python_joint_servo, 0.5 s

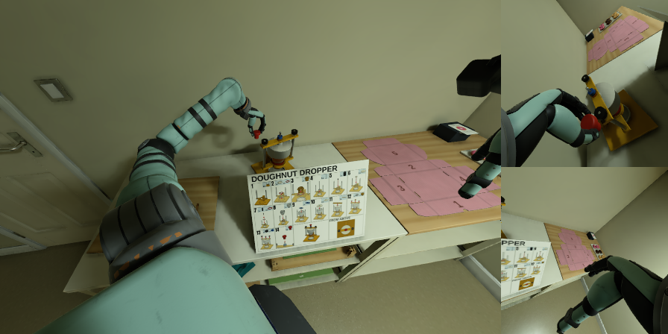R joints 137 46 -92 107 -110 92 -118, 406 10 482, 0 0 -100, 100 0 0, 81, tips 13 -10 103, 18 89 104, 3 90 105. L joints 9 74 17 97 101 -92 31, 440 525 293, -1 0 -100, -100 2 1, 24, tips 13 -21 104, 18 -57 105, 3 -58 105. Torso joints 320. Base. Head 52 41. Camera 72 69 655, 42 59 -69, 79 -61 -4
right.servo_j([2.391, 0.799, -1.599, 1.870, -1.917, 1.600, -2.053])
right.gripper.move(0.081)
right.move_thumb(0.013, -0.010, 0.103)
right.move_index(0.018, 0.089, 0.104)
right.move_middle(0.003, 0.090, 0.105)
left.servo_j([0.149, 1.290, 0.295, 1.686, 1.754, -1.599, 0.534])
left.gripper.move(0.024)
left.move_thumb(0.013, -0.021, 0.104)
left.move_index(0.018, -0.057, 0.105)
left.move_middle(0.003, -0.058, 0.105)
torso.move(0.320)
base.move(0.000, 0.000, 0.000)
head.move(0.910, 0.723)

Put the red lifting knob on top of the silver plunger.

right.servo_j([2.393, 0.799, -1.597, 1.874, -1.916, 1.601, -2.050])
left.servo_j([0.621, 1.207, -0.065, 1.399, 1.562, -1.608, 0.640])
left.gripper.move(0.010)
left.move_thumb(0.014, -0.032, 0.101)
left.move_index(0.017, -0.050, 0.103)
left.move_middle(0.003, -0.055, 0.104)
